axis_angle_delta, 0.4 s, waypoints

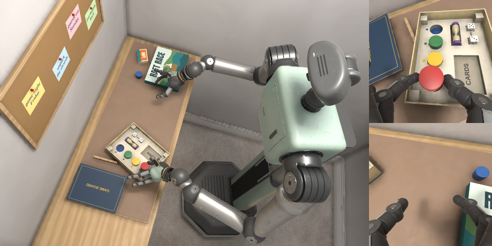R 511 -383 118, 71 6 -71, 9 -100 0, 72, tips 0 -46 145, 23 102 129, 0 44 147, -23 102 129. L 560 39 94, 60 -39 -70, -65 -75 -15, 34, tips 0 28 145, 23 -94 136, 0 -24 147, -23 -94 136. Base. Camera 567 454 1408, -13 -44 -89, -99 2 14

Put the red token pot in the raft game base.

right position: 0.0 0.0 0.0; gripper: 7.3; thumb: 0.0 0.0 0.0; index: 0.0 0.0 0.0; middle: 0.0 0.0 0.0; ring: 0.0 0.0 0.0
left position: 0.0 -0.4 -2.3; gripper: 1.9; thumb: 0.0 -0.3 0.0; index: 0.0 0.0 0.0; middle: 0.0 0.5 -0.1; ring: 0.0 0.0 0.0
base: 0.0 0.0 0.0
